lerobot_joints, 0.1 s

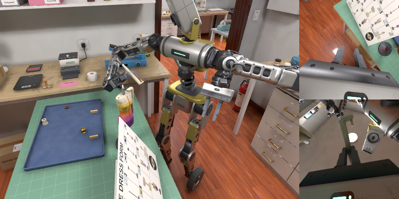R joints 41 64 -72 100 17 86 59, 329 -174 282, -20 77 60, -97 -25 0, 14. L joints 123 88 -102 138 80 -88 -121, 369 332 281, 49 9 -87, 18 -98 0, 31. Torso joints 466. Base. Camera 948 556 751, -60 -57 -56, -68 73 0
{"right_j1.pos": 40.9, "right_j2.pos": 64.2, "right_j3.pos": -71.6, "right_j4.pos": 100.3, "right_j5.pos": 17.0, "right_j6.pos": 86.0, "right_j7.pos": 58.7, "right_grip.pos": 13, "left_j1.pos": 122.8, "left_j2.pos": 88.3, "left_j3.pos": -102.1, "left_j4.pos": 137.6, "left_j5.pos": 80.1, "left_j6.pos": -87.7, "left_j7.pos": -121.0, "left_grip.pos": 28, "t1.pos": 465.9, "forward.pos": 0.0, "left.pos": 0.0, "turn_left.pos": 0.0}

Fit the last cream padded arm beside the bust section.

{"right_j1.pos": 37.8, "right_j2.pos": 61.3, "right_j3.pos": -71.9, "right_j4.pos": 101.5, "right_j5.pos": 23.1, "right_j6.pos": 85.9, "right_j7.pos": 58.7, "right_grip.pos": 9, "left_j1.pos": 122.8, "left_j2.pos": 88.3, "left_j3.pos": -102.1, "left_j4.pos": 137.6, "left_j5.pos": 80.1, "left_j6.pos": -87.7, "left_j7.pos": -121.0, "left_grip.pos": 28, "t1.pos": 465.9, "forward.pos": 0.0, "left.pos": 0.0, "turn_left.pos": 0.0}
